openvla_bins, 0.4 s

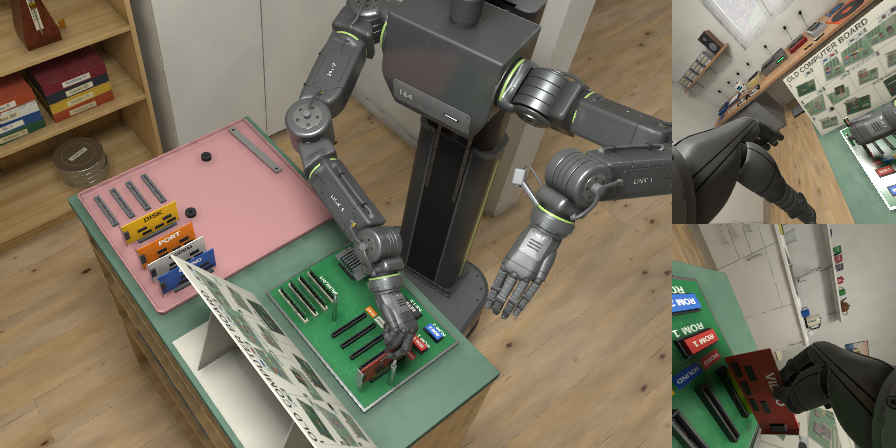R 103 237 1244, -28 90 34, 69 44 -57, 0, tips 13 35 103, 20 43 105, 6 43 105, -9 35 47, -18 35 42. L 269 95 1047, -4 62 78, 61 -60 52, 81, tips 13 10 103, 18 -89 104, 3 -90 105, -11 -90 102, -24 -88 86. Base. Camera 1202, 4 -63 -78

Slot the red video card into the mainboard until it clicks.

128 128 129 128 128 128 0 128 128 128 128 128 128 128 128 128 128 128 128 128 128 128 128 128 128 128 128 128 255 128 128 128 128 128 128 128 128 128 128 128 128 128 128 128 128 128 128
